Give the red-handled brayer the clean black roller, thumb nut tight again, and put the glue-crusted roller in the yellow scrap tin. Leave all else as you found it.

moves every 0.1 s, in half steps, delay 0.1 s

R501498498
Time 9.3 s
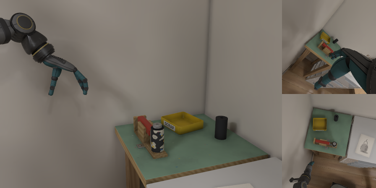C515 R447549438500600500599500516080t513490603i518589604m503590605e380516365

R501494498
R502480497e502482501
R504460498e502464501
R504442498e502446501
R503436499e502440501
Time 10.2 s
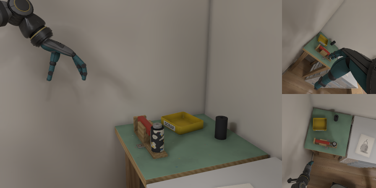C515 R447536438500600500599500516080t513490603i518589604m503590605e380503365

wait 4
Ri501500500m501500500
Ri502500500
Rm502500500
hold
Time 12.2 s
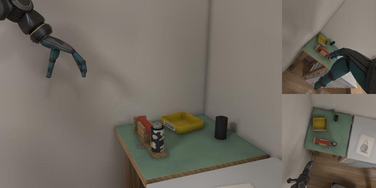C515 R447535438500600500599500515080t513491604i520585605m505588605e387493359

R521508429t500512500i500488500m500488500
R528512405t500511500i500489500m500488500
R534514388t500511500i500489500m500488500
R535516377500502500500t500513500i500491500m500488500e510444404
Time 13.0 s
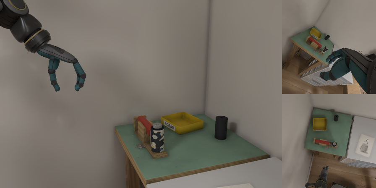C515 R455539410501600501599499515036t513515605i520563606m505565605e389479336

R525520415t500500499i500499500m500499500e492492451
R526520409t500501500e451502473
R530514394499502502500e433508479
R532512387i500501500
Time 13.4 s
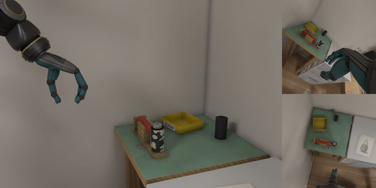C515 R460543393500600500599500515032t513517604i520561606m505562605e387477325

R533510389
R529510408
R523508430
R514506457
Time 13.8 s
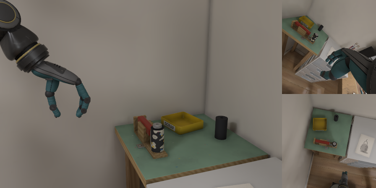C515 R465544377500600501599500514032t513517604i520562605m505562605e380478322

R507502476
hold
hold
hold
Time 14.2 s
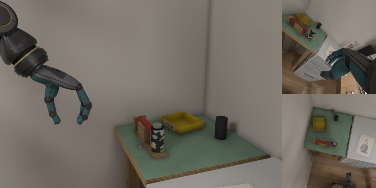C515 R466545373500600500599500514032t513517604i520562605m505562605e379478321

R503500499
hold
B502501501
B509504505
B522510511
B535516518
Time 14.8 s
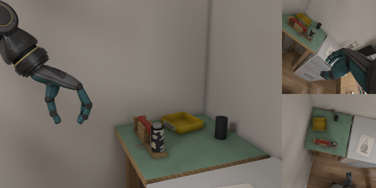C515 R467545375500600500599500515032t513517604i520562605m505562605e383478323

B546522523
B553526527
B558528530
B559528531
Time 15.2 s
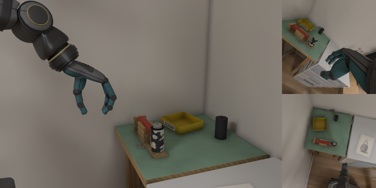C515 R480545392500600500598500521032t513517604i520562605m505562605e401478336

B557527530
B552525527
B544521522
B533515517
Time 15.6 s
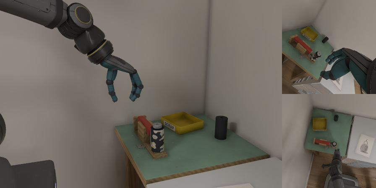C515 R492545412500600500596500529032t513517604i520562605m505562605e414478348

B520509510
hold
hold
hold
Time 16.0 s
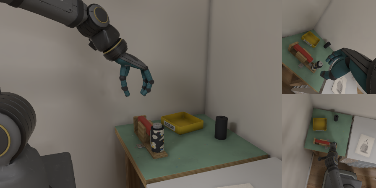C515 R498545421500600500595500532032t513517604i520562605m505562605e422478354

hold
hold
R515508502500504500500
R528518503500508500500
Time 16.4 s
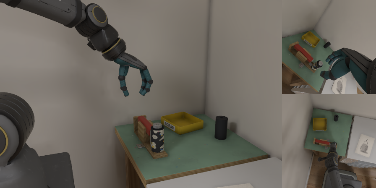C515 R497545421500600500595500532032t513517604i520562605m505562605e422478355

R548536505500514500500
R559548507500516500500
R561558506500516500500
R557558506500514500500
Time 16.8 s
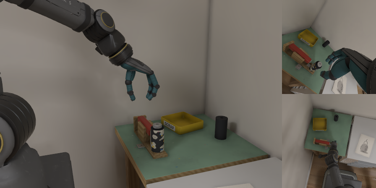C515 R504551422500600500597500525032t513517604i520562605m505562605e432476359

R545550506500510500500
R534536506503506499500
R521522503
R512512500501502498500
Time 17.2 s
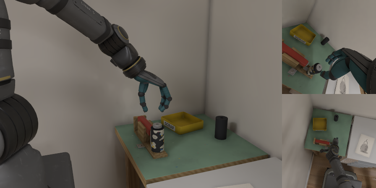C515 R511558423499600500598501519032t513517604i520562605m505562605e445476359

hold
hold
hold
hold
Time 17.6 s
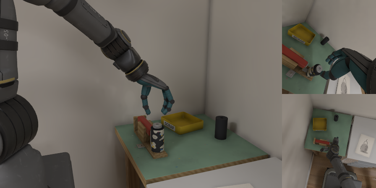C515 R512559423500600500598500519032t513517604i520562605m505562605e447476359

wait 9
R503502499500516500500
R504506500502530501500
R506508501502544501500
R508508502500552500500
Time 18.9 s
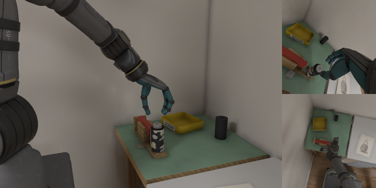C515 R512560423500600500600500510032t513517604i520562605m505562605e452476358

R506506501500568500500
R504504500498586499500
R503502499500608500500
R503500499498624499500e594556565
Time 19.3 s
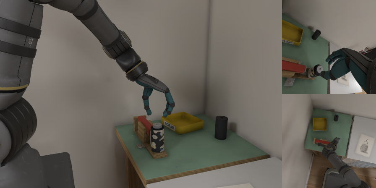C515 R513561424499600501596501471032t513517604i520562605m505562605e466481362

R501500498498634499500
R499502497497636501500
R499502497497630501500
R499502497497616501500e529550561
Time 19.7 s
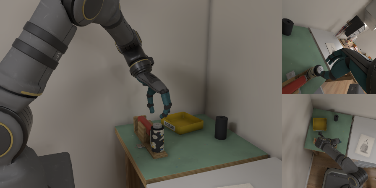C515 R513561424500600501553501415032t513517604i520562605m505562605e478490374

R499512497497592501500e512536551
R501522498498566499500e502524540
R501530498500540500500e500516528
R501532498500522500500e499512518
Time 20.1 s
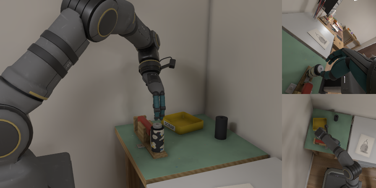C515 R513563424500600500505500400032t513517604i520562605m505562605e480495381

R501530498500510500500e499508513
R501526498e496506511
R501518498e495502509
Re491498507
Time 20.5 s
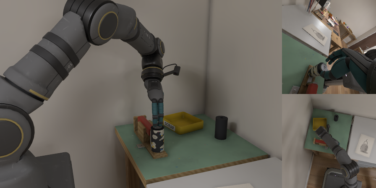C515 R513568424500600500498500400032t513517604i520562605m505562605e479497383

R501504498
hold
hold
hold
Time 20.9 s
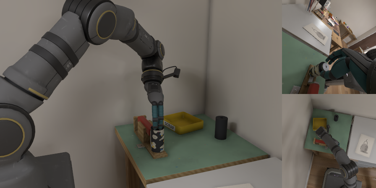C515 R513569424500600500498500400032t513517604i520562605m505562605e479496383

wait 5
R499500497t500502500i500499500m500499500
R499502497t500506499i500497499m500497499
Rt500505500i500495500m500495500
Rt500504500i500495500m500495500
Rt500503500m500496500
Rt500498500i500495500m500495500
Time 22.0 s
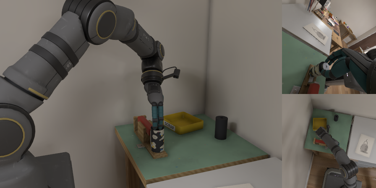C515 R513569424500600500498500400022t513522604i520557605m505557605e478496383

Ri500495500m500495500
Ri501500500m500495500
Rt500504499i500498499m500499499
Rt501511498i499496498m500497498
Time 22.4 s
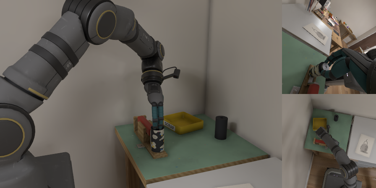C515 R513570423500600500498500400019t513522604i520554605m505554605e478496383

Rt501513498i499495499
Rt501511498i499495499m500496498
Ri499494499m500495498
Rt501511497i499493498m499494498
hold
Rt501512497
Rm500494498
hold
R501500498500490500500t502520493i498490496m500491496
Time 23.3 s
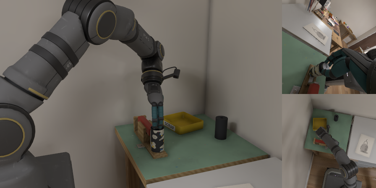C515 R513569424500600500498500400018t513523604i520553605m505553605e478496383

R501500498500472500500t503527489i498486495m500487494
R501500498500452500500t503528488
R501498498500442500500t503529488i498485495m499486494
R501498498502436501500t502530487i497484494m499486493
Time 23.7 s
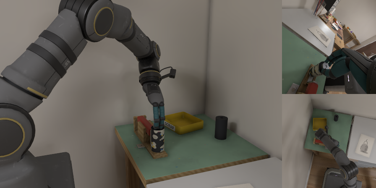C515 R513570424500600500518500402016t515524604i521553605m505552605e476494382

R501498498502436501500t500531486i497483493m499486493
R501498498500434500500
R501498498500434500500t497530486m501487494
R501498498500434500500
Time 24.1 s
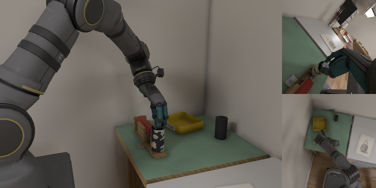C515 R513570424500600500551500414014t520526604i522554605m503550604e472489378

R501498498500436500500t493529487i495481493
R503500499500446500500
R502500501501464498500t491529487m500488494
hold
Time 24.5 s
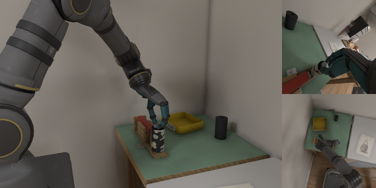C515 R513569423500600499575500434016t517525604i519554606m505552605e468485374

hold
R501500498
Ri499483493m499484492
hold
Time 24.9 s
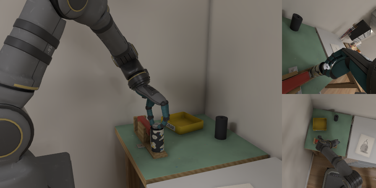C515 R513569424501600500577499436016t508524604i520552605m505554605e467484374

Rt504526489i498487495m500486494
Rt502511497i498496499m501494498
Rt501499500i499502500m501500500
Rt501499500i499502500m500501500
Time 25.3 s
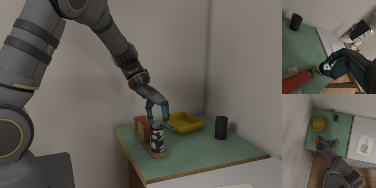C515 R513569424501600500577499436017t508523604i520552605m505554605e467484374

Rt501499500i499503500m500502500
Rt500499500i499503500m500502500
Rt501496500i499505500m500504500
Rt503495500i500507500m500506500
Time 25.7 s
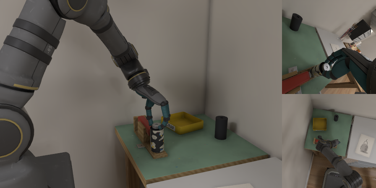C515 R513570424500600500577500436023t508521604i519556605m505557606e467484374

Rt503497500i500505500m501503499
Rt503499500i501502500
R501500498500502500500
R501498498500526500500
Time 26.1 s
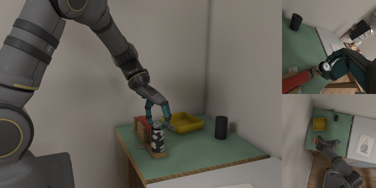C515 R513570423500600500577500436030t512518604i520561605m506560605e467484374

R503498499502558501500t501501500e533528526
R503498499502594501500
R503500499499618502500
R501500498499624502500
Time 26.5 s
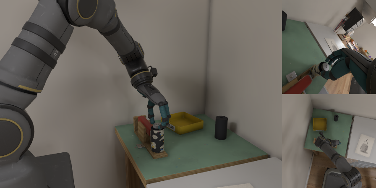C515 R513569424500600501544501410029t512518604i520560605m506560605e473490379

R501500498499616502500
R499500497499584502500
hold
hold
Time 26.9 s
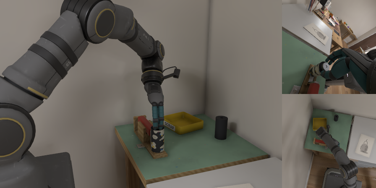C515 R513569423500600500493500400029t512519604i520560605m506560605e478497384

R501498498500504500500
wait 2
Rm500501500
R501500498t501504500i499498500m500499500
Rt500499500i500501500m500501500
Rt501504500i500498500m500498500
Rt500500501i500500501m500500501
Rt500504500i500496500m500496500
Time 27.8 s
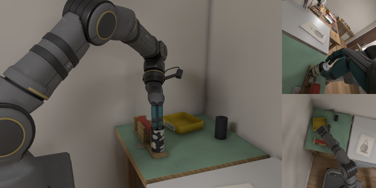C515 R513569423500600500491500400026t513521604i520560605m506559605e479497384

Rt500504500i500495500m500496500
Rt500505500i500494500m500495500
Rt500499500i500495500m500496500
Rt500501500i500499500m499500500
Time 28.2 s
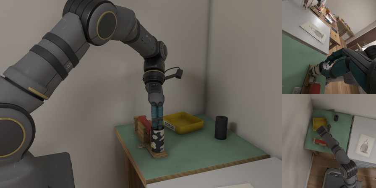C515 R513569423500600500491500400020t513522605i520555606m506555605e479497384

Rt500506498i499497499m500499499
Rt501512497i499496499m500497499
R501500498500488500500t501511497i499495498
R501498498500456500500m500495499
R501498498500420500500i499494498
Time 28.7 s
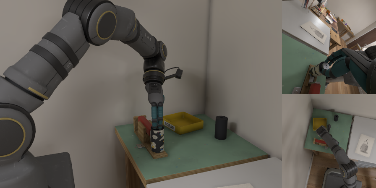C515 R513570424500600500497500400018t513524604i520555605m506555605e478496384

R499498497501386498500t501510498
R499498497501366498500
R499498497500354500500t500511497m500496498
R502498497500350500500t500513497i499493499m500495498
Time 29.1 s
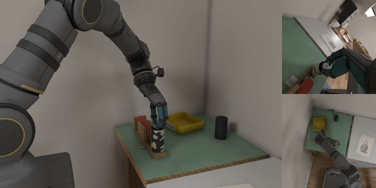C515 R513569423500600501560501420018t514524605i520555605m506554605e470487377

R501498498500350500500t500514496i499493498
R499498497500350500500
R499498497500350500500
R499498497500360500500
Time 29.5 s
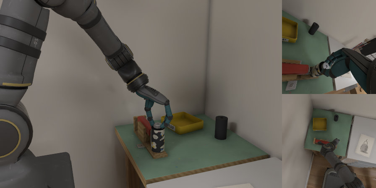C515 R513569423499600500598501480018t514524605i520555605m506554605e461480368

R501498498501386498500
R501498498501414498500
R503500499503432499500
R503500499502440501500
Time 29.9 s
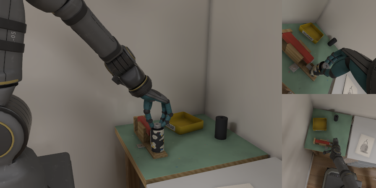C515 R513569423500600499589501545018t514524604i520555605m506554605e451476360

R503500499502442501500
R503500499500444500500
R505500499501446498500
R504500500501446498500e535504472
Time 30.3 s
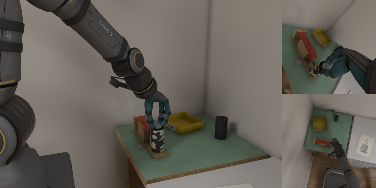C515 R513569423499600499571501570018t513524604i520555605m506554605e452476358

R504500500501446498500
R503498499500446500500
R502498501502428501500
R502498501502400501500t499513496m499494498
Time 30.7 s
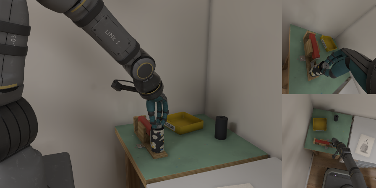C515 R513569423500600499547501588018t513524604i520555605m506554605e460478352

R502496501502374501500
R503496499502358501500
R503498499502352501500
R503500499500350500500
